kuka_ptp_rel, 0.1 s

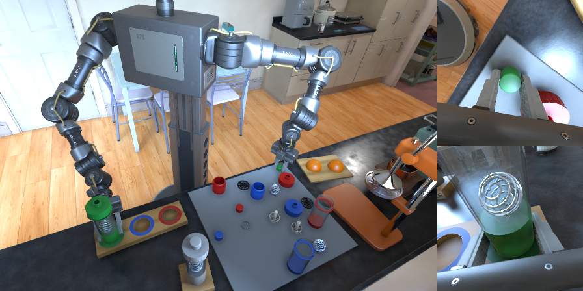R joints 53 12 -108 67 22 -15 -110, 629 55 40, 66 66 -35, 71 -71 0, 56. L joints 94 120 -146 120 -42 -25 -123, 65 545 24, 0 -1 -100, 38 92 0, 28. Torso joints 935. Base. Camera 945 514 835, -73 -22 -65, -34 94 5

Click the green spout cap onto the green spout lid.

R: GRIP(45.7)
L: PTP_REL {A1 -1.10, A2 0.19, A3 1.86, A4 1.12, A5 -1.06, A6 0.00, A7 1.16}
L: GRIP(19.8)
